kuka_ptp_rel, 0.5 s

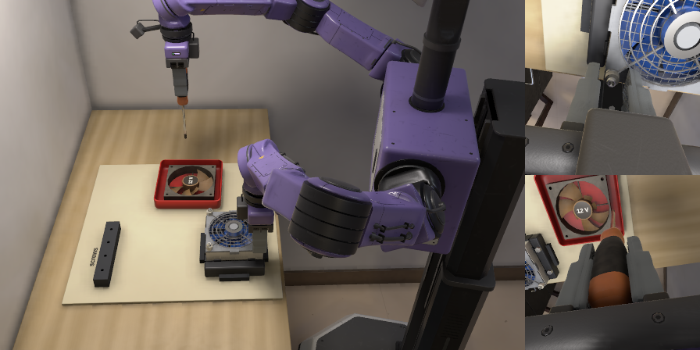R joints 115 16 82 59 -23 -127 -105, 586 -95 264, -1 1 -100, 24 -97 -1, 30. L joints 147 48 37 138 -48 -74 102, 344 182 85, 0 0 -100, 24 -97 0, 26. Torso joints 711. Camera 196 991 948, 14 -76 -64, -98 -19 2

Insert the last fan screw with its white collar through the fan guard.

R: GRIP(20.2)
L: PTP_REL {A1 3.21, A2 -0.61, A3 2.02, A4 -1.77, A5 6.71, A6 -3.45, A7 -1.20}
